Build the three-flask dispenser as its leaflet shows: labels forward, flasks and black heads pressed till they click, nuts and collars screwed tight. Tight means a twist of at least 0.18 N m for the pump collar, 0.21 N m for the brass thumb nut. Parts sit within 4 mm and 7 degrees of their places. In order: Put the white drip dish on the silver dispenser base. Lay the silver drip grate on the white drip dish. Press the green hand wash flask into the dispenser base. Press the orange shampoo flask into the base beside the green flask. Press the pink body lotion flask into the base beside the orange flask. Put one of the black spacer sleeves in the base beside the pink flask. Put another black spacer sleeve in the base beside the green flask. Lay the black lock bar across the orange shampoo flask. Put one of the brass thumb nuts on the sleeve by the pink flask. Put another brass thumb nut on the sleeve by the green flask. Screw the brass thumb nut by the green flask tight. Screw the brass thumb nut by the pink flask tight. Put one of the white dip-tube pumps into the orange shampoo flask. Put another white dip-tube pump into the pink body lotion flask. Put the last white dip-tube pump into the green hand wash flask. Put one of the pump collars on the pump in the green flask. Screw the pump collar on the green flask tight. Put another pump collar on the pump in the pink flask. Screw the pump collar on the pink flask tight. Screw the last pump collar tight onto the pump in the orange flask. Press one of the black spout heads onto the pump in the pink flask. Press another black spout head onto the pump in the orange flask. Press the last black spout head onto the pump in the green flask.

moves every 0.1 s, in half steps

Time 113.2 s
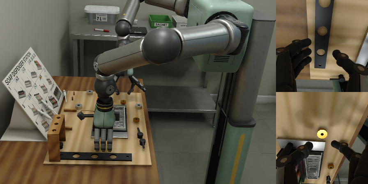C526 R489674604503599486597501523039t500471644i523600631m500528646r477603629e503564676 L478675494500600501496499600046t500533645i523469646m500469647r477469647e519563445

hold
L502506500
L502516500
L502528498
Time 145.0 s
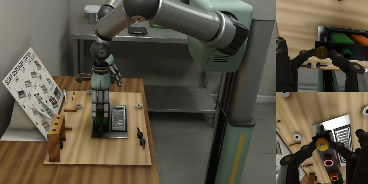C526 R466653590500600500596500474022t500479644i523577645m500519646r477582643e492553652 L471655529501600502501498600024t500522644i523416643m500480646r477418644e505542474

R502498498500608500500r500495502 L504498501500608500500e498504502
R502498498500608500500e498502498 L504498501500610500500e498504502
R502498500500610500500e499498496 L504496501500610500500
R502496498500586500500t500507498m500488496 L504496499500584500500t500493498i500497499m500512496
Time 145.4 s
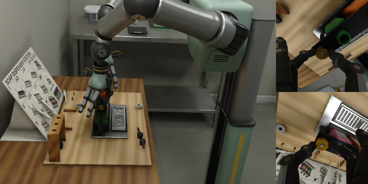C526 R466653590500600500548500413022t500479644i523577645m500519646r477578645e492553652 L471655529501600501572498569024t500522644i523416643m500480646r477418644e505541475

R504496499500542502500t500501500m500499500r500502499 L504496499500540500500t500500499i500499500m500501500
R504496499500486502500t500499500m500501500 L504494499500486500500t500501500m500499500
R502496498500432500500 L504496499500434500500i500502501
R502496498500400500500m500501500e501478490 L504498499500402500500t500501500m500500499
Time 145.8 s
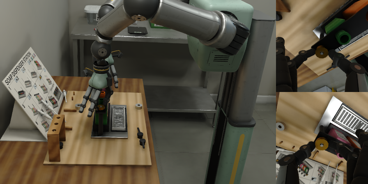C526 R466653589499600500567500426027t500476645i523577645m500521646r477580644e492553653 L472654529501600501555498583027t500523644i523416643m500478646r477418644e505541474

R502498498500392500500t500500499i500502499m500501500r500502499 L502500498500392500500i500501500m500499500r500499499
R504498501500392500500t500497499m500504499 L502498500500390500500t500504500i500498499m500496500r500496498
R502496502500392500500t500496500m500504500r500501500e502478486 L502498500500392500500i500498499m500496500
R502496502500392500500t500496500m500503500 L502498500500392500500t500503500
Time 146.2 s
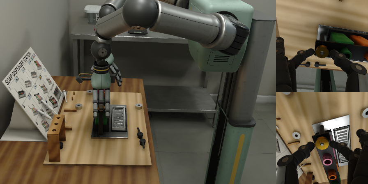C526 R466653589500600500600500498033t500474644i523579644m500525646r477582643e493548650 L472654529502600502477499597034t500526644i523415643m500475646r477414642e504547471

R502498500500392500500t500498500i500509496r500508496 L504498501500392500500i500490493r500491494e497520493
R502498500500392502500i500516492m500501500r500513492 L504498501500392500500r500488491
R502498500500392502500i500514492r500513491 L502498500500392500500i500490493r500488491
R504498501500392500500i500512492r500513491e503476480 L502500498498392500500i500490492r500491493
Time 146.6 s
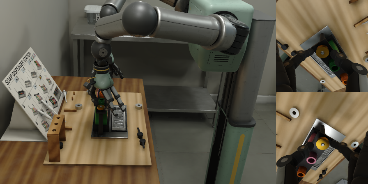C526 R466653589499600500570501571035t500473644i523594637m500526646r477594636e494543648 L472654529501600502413500550036t500527644i523405635m500474646r477403634e504552469

R504498501500390500500i500508493e502490488 L502498500498392500500r500494495e496516501
R502498500500392500500i500509492r500506495 L504498503500392500500i500495495e497500508
R502500500500394500500e499504496 L504500501500392500500i500497497r500498498e497498504
R502500500500392500500i500505495r500502498e496510499 L502500500500392500500
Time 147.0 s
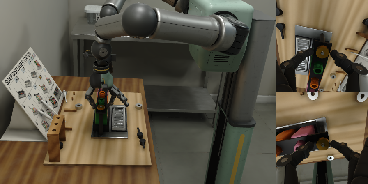C526 R466653589500600500497500600035t500473644i523598633m500526646r477600632e494541646 L472654529501600502404502471036t500527644i523398630m500474646r477398630e504553469

R504502503500390500500i500502498r500504497e498510502 L502502500500390500500e497502506
R502500500500390500500t500502500i500504496m500497500r500503497e498506502 L502500500498390500500t500498500m500503500
R502500500500392500500t500504500m500496500r500502498 L504500501498392500500t500496500m500504500e495508505
R502500500500416500500m500496500 L504500501500416500500m500504500e498504502
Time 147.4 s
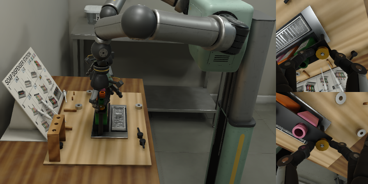C526 R466653589500600500426500567031t500475644i523598634m500523646r477602629e494541646 L472655529502600501454502411031t500525644i523398629m500477646r477398629e504554469

R502498500500460500500t500504500m500496500 L502498500500460500500t500496500m500504500
Rt500504500m500497500 Lt500496501m500504501
Rt500502500m500495499r500499501 L502498500t500499500m500502500
Rt500508497i500502498m500486495r500495504 Lt500494498i500503503m500510496r500504503
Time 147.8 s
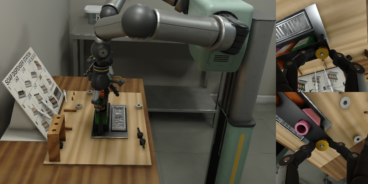C526 R466653589500600500420500560026t500477645i523598634m500521646r477602629e494540646 L472654529502600501462502407026t500523645i523398629m500479647r477398629e504554469

Rt500513495i500499501m500478491r500494505 Lt500488495i500505505m500519492r500506505
Rt500514495i500496503m500478491r500494505 Lt500486495i500506505m500522491r500506505
R504498501t500515495i500495503m500478491r500494505 Lt500485495i500506505m500522491r500506505
Ri500495503r500494505 Lt500485495i500506505r500506505
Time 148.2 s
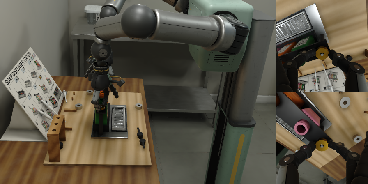C526 R466653589500600500420500560023t500479644i523592638m500519646r477595636e494540646 L472655529502600501462502407023t500522644i523404635m500481646r477405635e504554469

Ri500493504r500493505 Li500507505r500507505
Ri500493504r500493504 Li500506505r500507504
Ri500493504r500496503 Lm500522491r500506504
R502498502500508500500i500493504r500495503 L502498500500506500500r500507504
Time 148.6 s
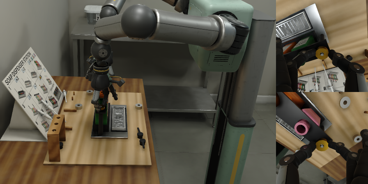C526 R466653589500600500420500560023t500479644i523584642m500519646r477588640e494540646 L472655529502600501462502408023t500521644i523412640m500481646r477413641e504554469

R502498502500550502500i500493503 L502498500500544502500i500501500r500507504
R504498503500594502500m500478491r500499501 L502498500500586502500i500502501r500504502
R504498501500614500500i500497501r500499501 L502498500500604500500i500504502r500503501e501478510
R502498500500618500500 L502498500500606500500i500505503r500502501
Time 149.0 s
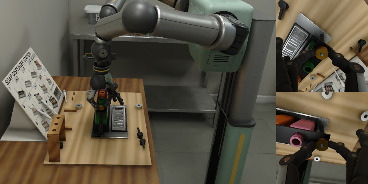C526 R466653590500600500477500597023t500479644i523578645m500519646r477586642e493544648 L472655529501600501415502447023t500521644i523415642m500481646r477419644e504551470

R504498501500618500500r500502498 L502496500500608500500r500503501
R504498501500620500500e497524510 L502496500502610500500e498480514
R504498501500620500500 L502498500502610500500
R504498499500620500500 L502496502500610500500
